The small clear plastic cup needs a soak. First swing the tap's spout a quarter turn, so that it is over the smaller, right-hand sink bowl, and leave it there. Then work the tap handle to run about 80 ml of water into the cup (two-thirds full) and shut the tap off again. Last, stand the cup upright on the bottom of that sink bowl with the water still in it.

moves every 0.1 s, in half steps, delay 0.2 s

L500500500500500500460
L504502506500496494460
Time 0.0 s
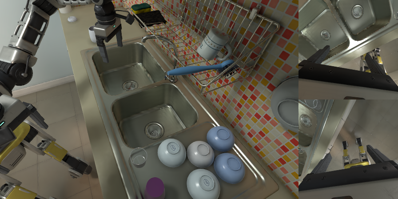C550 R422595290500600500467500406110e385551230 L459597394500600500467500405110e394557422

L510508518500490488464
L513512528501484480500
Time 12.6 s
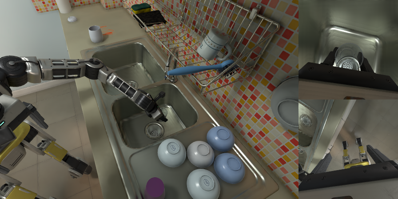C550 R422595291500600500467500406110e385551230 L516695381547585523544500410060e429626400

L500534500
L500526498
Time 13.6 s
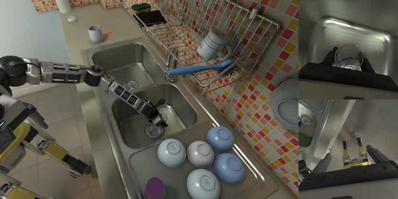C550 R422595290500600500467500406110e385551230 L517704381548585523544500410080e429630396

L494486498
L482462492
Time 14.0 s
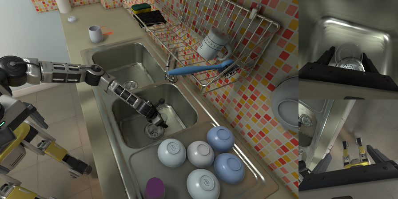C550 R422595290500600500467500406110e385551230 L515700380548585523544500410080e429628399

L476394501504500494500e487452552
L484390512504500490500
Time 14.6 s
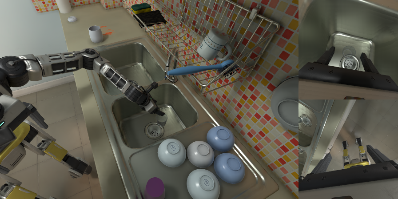C550 R422595291500600500467500406110e385552230 L509667383556578527544499410080e423615414

L508418574500498482500
L516438588499498480500
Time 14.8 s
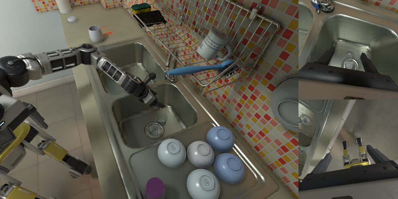C550 R422595290500600500467500406110e385552230 L509657389561575528544498410080e420611419

L521460595496500482500
L523474595496500484500
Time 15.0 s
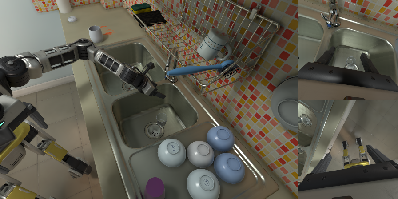C550 R422595290500600500467500406110e385552230 L511650398566570528544494410080e415608423

L530492579496500486500
L537512553
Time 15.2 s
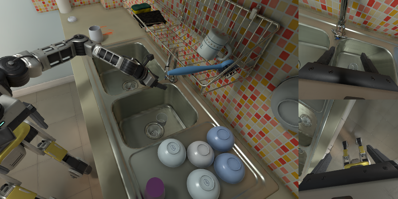C550 R422595291500600500467500406110e385552230 L513647408570566527544490411080e411606426

L539526531
L538532517500500498500e527512481
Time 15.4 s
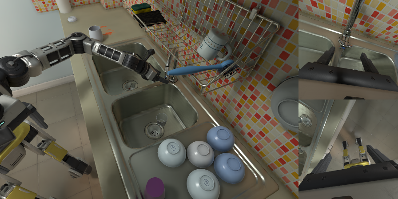C550 R422595291500600500467500406110e385552230 L517648414572564526543488411080e411606427

L528526511
hold
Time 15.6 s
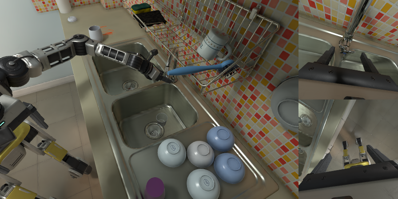C550 R422595291500600500467500406110e385551230 L521651416572564526543488411080e413607425

hold
hold
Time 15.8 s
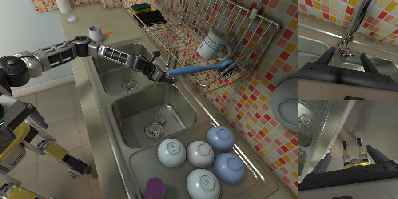C550 R422595291500600500467500406110e385551230 L523653417572564526543487411080e414608424

L500500500500500500460
L500500500500500500460
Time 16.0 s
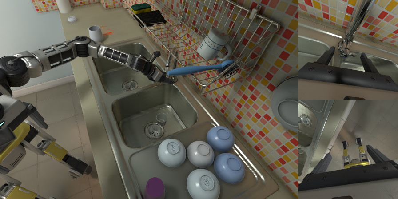C550 R422595290500600500467500406110e385551230 L523652417573564526543487411080e414608424

L500500500500500500460
L500500498500500500490
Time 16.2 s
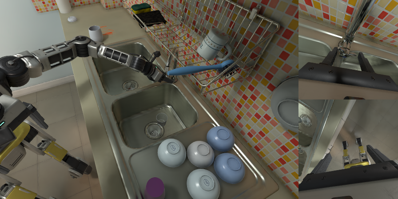C550 R422595291500600500467500406110e385551230 L523652417572564526543488411047e414608424

L500500498500500500490
L500500498500500500490
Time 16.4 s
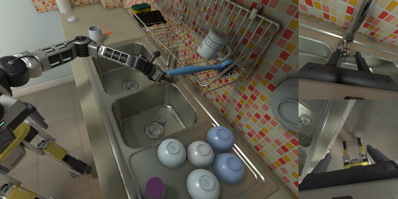C550 R422595291500600500467500406110e385551230 L523652417573564527543488411047e414608424

hold
hold
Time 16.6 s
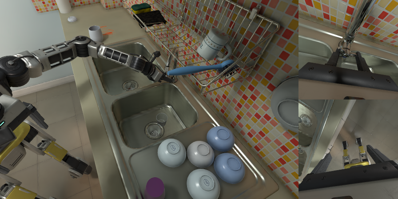C550 R422595291500600500467500406110e385551230 L523652417573563527543488411048e414608424

hold
hold
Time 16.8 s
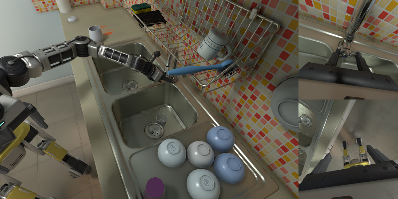C550 R422595291500600500467500406110e385551230 L523652417573563527543488411048e414608424

L502498498484500494500
L502496496470500487500
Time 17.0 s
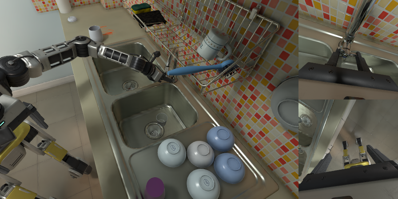C550 R422595291500600500467500406110e385551230 L523652417573563527543488411048e414608424

L502496498462500483500
L502496498462500483500
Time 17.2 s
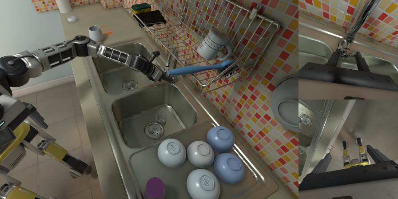C550 R422595291500600500467500406110e385551230 L523652417576562520543477413048e412607425

L502494498464500483500
L502494498464500483500
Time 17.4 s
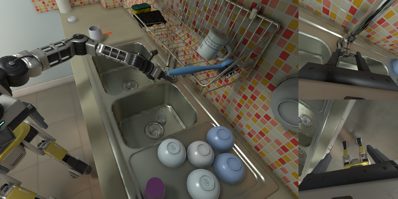C550 R422595290500600500467500406110e385551230 L523652417580559512541462417048e410606427

L502494498464500483500
L500494498466500485500
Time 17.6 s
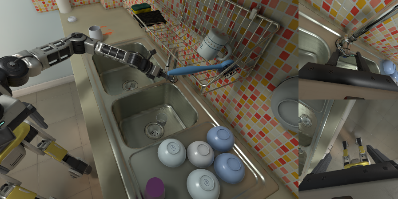C550 R422595291500600500467500406110e385551230 L523651417583555504538449423048e408606428

L500496500480500489500
hold
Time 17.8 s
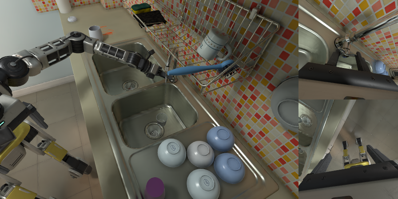C550 R422595291500600500467500406110e385551230 L523651417587550498534437430048e406605429

L500498500500500500500
hold
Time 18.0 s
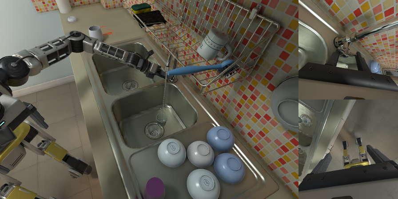C550 R422595291500600500467500406110e385551230 L523651417587548496533435432047e406605429

hold
hold
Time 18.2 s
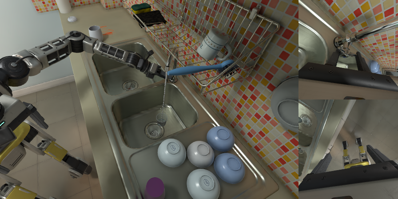C550 R422595291500600500467500406110e385551230 L523651417587548496533435432047e406605429

hold
hold
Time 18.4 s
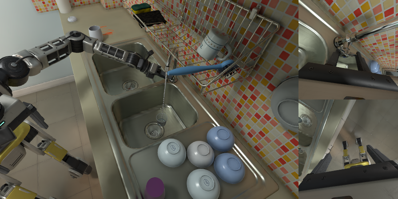C550 R422595291500600500467500406110e385551230 L523651417587548496533435432047e406605429

hold
hold
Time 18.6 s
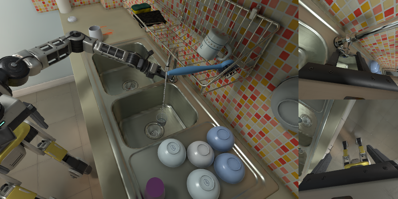C550 R422595291500600500467500406110e385551230 L523651417587548496533435432047e406605429

hold
hold
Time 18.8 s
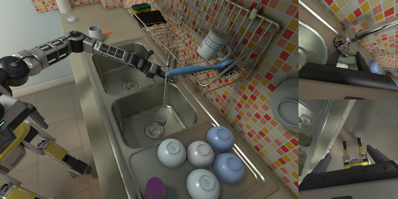C550 R422595291500600500467500406110e385551230 L523651417587548496533435432047e406605429

hold
hold
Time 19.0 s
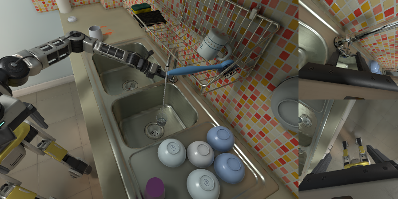C550 R422595291500600500467500406110e385551230 L523651417587548496533435432047e406605429

hold
hold
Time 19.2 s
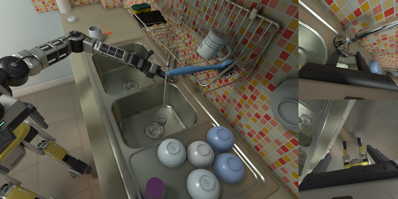C550 R422595291500600500467500406110e385551230 L523651417587549496533435432047e406605429

hold
hold
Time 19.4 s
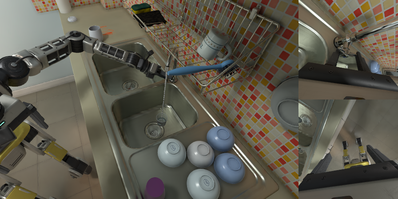C550 R422595291500600500467500406110e385551230 L523651417587549496533435432047e406605429

hold
hold
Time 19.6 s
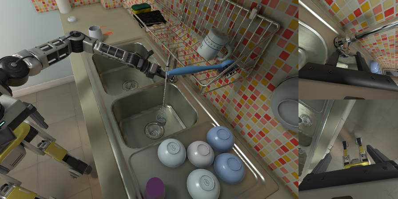C550 R422595291500600500467500406110e385551230 L523651417587549496533435432047e406605429

hold
hold
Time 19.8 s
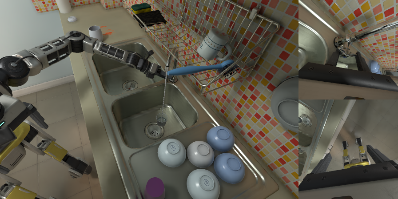C550 R422595291500600500467500406110e385551230 L523651417587549496533435432047e406605429

hold
hold
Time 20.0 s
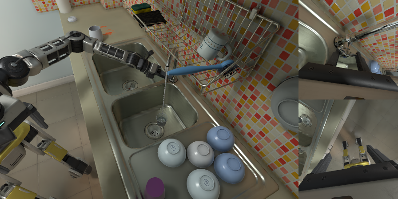C550 R422595291500600500467500406110e385551230 L523651417587549496533435432047e406605429

hold
hold
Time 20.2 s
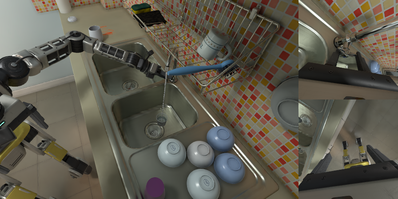C550 R422595291500600500467500406110e385551230 L523651417587549496533435432047e406605429

hold
hold
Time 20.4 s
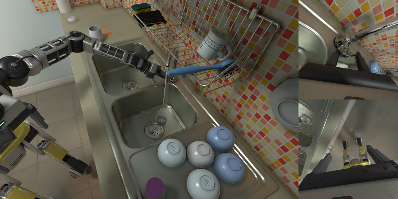C550 R422595291500600500467500406110e385551230 L523651417587549496533435432047e406605429

L500500500506500502500
L500500500512500506500
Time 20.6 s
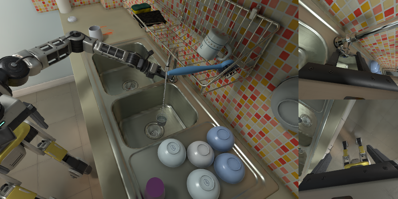C550 R422595291500600500467500406110e385551230 L523651417587549496533435432047e406605429

L500502500522502513500
L500502500532502515500
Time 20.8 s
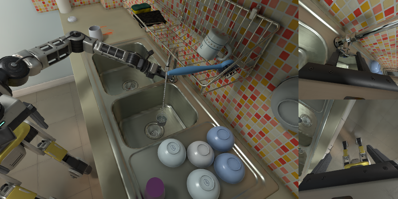C550 R422595291500600500467500406110e385551230 L523651417586550498535438429047e406605429

L500504500536500517500
L500504500536500519500
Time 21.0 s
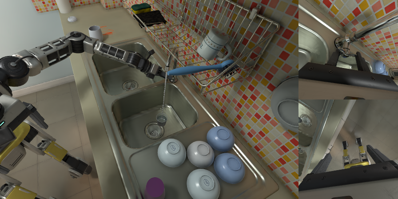C550 R422595290500600500467500406110e385551230 L523651417584555504538448423047e408606428

L500504500536500519500
L500504500536500519500
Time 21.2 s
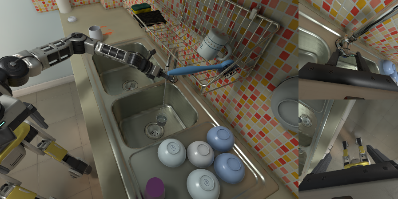C550 R422595291500600500467500406110e385551230 L523652417580559512541461417047e410607427

L500504500536500519500
L500504500534500517500
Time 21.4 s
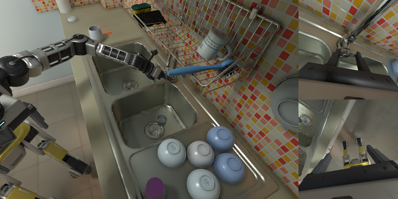C550 R422595291500600500467500406110e385551230 L523652417576562520543475413047e412608425

L500502500522500513500
L500502500510500506500
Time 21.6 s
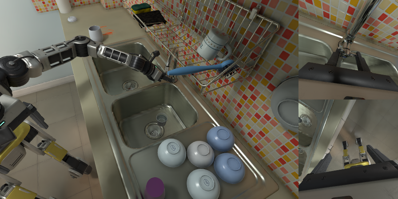C550 R422595291500600500467500406110e385551230 L522652417572564528544489411048e414609423

hold
hold
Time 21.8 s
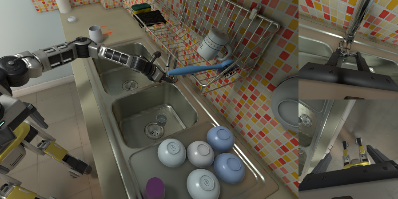C550 R422595291500600500467500406110e385551230 L522653417571564529544491411048e415609423

L502500498506502502530
hold
